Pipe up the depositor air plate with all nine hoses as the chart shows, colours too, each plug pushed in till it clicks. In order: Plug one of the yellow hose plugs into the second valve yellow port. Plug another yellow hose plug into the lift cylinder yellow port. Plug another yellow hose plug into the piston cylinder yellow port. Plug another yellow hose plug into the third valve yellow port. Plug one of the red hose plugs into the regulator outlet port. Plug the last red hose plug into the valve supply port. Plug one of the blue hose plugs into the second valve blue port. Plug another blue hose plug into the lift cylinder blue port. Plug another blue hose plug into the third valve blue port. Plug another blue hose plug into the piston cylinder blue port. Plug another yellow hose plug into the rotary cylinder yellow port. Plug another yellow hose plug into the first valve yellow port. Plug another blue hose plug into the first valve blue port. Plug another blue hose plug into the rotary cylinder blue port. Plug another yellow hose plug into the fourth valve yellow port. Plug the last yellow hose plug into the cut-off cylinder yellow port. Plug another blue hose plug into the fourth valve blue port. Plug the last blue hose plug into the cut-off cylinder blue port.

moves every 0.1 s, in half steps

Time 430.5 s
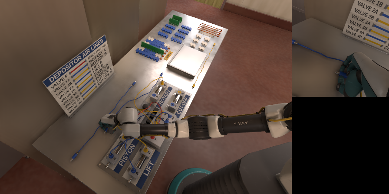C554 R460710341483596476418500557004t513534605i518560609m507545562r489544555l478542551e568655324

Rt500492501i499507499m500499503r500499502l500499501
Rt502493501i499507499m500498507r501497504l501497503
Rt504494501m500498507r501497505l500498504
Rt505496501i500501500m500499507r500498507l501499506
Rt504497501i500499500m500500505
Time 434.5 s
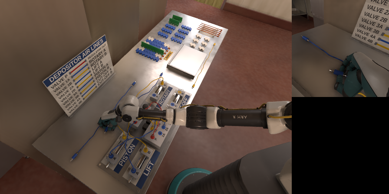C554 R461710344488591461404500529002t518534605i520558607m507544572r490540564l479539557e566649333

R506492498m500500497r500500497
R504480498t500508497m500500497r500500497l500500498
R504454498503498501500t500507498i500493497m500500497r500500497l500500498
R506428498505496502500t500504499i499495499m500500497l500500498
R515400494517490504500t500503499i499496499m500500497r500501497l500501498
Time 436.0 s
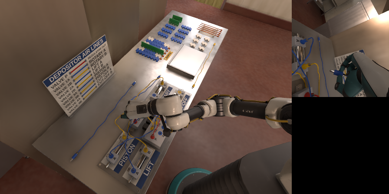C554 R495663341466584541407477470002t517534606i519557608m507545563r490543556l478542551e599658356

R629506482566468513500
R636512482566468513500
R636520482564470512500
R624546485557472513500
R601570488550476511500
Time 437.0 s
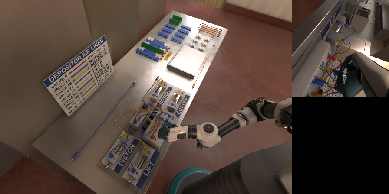C554 R531685338438538568425497434002t517534606i519557608m507545563r490543556l478542551e650658353

Rt501506497i500494497
Rt501504498i500497498
hold
hold
Rm500500501r499500501
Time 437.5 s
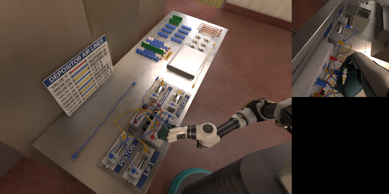C554 R531686338438539568426498433003t518534606i518558608m507545563r490543556l478542551e650659353

hold
R497502497
R494508496
R493514494498500501500
R496516495
R498516496
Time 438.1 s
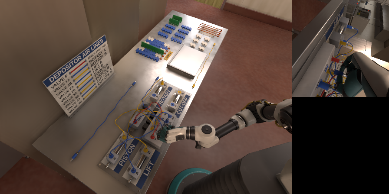C554 R530689338438539568426497433003t518534606i518558608m507545564r489543557l478542551e650660351

R498514496
R497512497
R497508499
R499504498
R499502498
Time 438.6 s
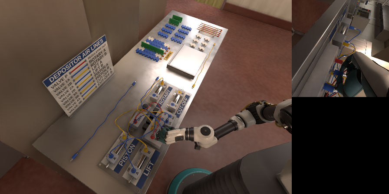C554 R530692338438539568426497433003t518534606i518558608m507545564r489543557l478542551e650660350

hold
hold
Rt501505498i501495498
Rt501507497i501492497
R499506498t502513493i503487493m500499501r500499501l501500501
R500512500499500498500t503520488i504481487r500499500
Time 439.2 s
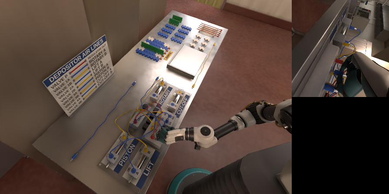C554 R530692338437539568426497433002t517534606i518557608m507545564r490543557l478542551e650660350

R503518503496500500500t504523485i505479484m500500499
R506522508494500502500i505479485r500501499l500500499
R501518508495500504500t504523485i505478485
R499518507
R496516502498502501500r500500499
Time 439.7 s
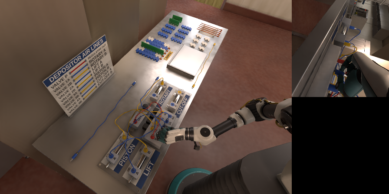C554 R530694338436540566426493433000t516536605i518558607m507545563r490543557l478542551e649659353

R498516496
R505516496
R508512499500500500500
R508510503
R508512508
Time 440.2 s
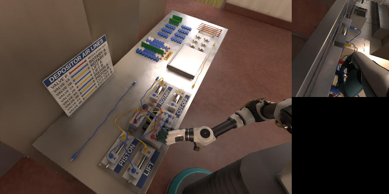C554 R531695338436540566426491433000t515536605i518558608m507545563r490543556l478542551e649659353

R503514507
R500516504
R502520504
R503520501
R500510500506502493500
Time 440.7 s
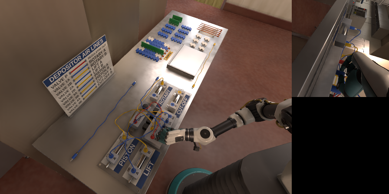C554 R531696338436539566426491433000t514537605i518558608m507545563r490543556l478542551e649659353

R497502499507500491500
R497500499507500491500
hold
hold
hold
R499498498
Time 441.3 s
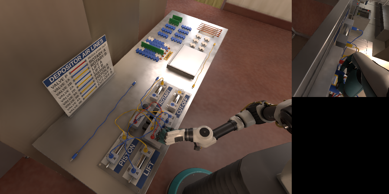C554 R530695338438540567426497433000t515536605i518558608m507545563r490543556l478542551e650661350

R499494498
hold
Rt504521487i505478485m500500499
Rt503517490i504482489
Rt502515491i503484490
R498496496t503517489i504482488
Rt503519487i504480486
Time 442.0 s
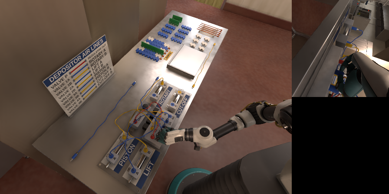C554 R530695338438540567426497433000t516536605i519558608m507545562r490543556l478542551e650661350

Rt503522486i504478484
Rt504523485i505477483
Rt502512493i502487493
R499500498t500499500i500499500
R499502498500500500500t500498500i499502500
Rt500496501i498504499
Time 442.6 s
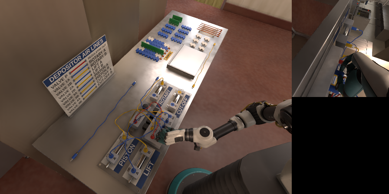C554 R531695338438540567426497433004t516534606i519560609m507545562r490543556l478542551e650661350

Rt500493501i499507499m500499503r500499502l500499501
Rt501493501i499507499m500498507r500500504l501497503
R504492490t501497500i499504500m500499509r500499504l501498505
R517480478i499500500r500498506
R525456468i500499500m500501505r500498505l500500502
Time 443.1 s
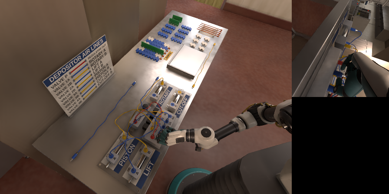C554 R532693336438540567426497433012t517528606i517566608m507543572r490541562l479539556e651661348

R527424467500502500500r500499504l500500502
R517390478493512499500
R503368492482528494500r500500502l501500502
R485384515475538491500
R466430543474540489500l500500502
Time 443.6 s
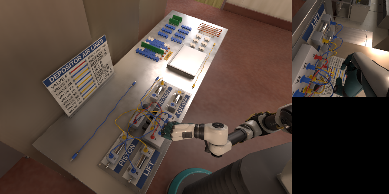C554 R535671334448548571417493444012t517528606i518566608m507544574r490540566l479539558e651667338

R450466571476540489500
R447484581479536491500l500500501
R454488576484530494500
R462492564488524497500
R474492541492516497500
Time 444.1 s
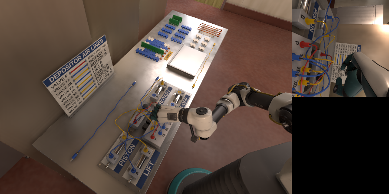C554 R525668352472564572405492470012t517528606i518566608m507544574r490540566l478539560e627650368

R487494516497508499500
R496496500
hold
hold
B500498498
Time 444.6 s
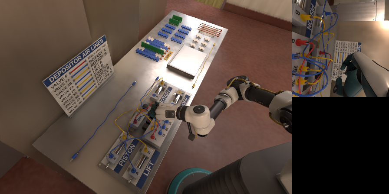C554 R524667353473564572404492472012t517528606i518566608m507544574r490540566l478539560e623644373

B501490491
B503479480
B506468469
B507459460
B507453455
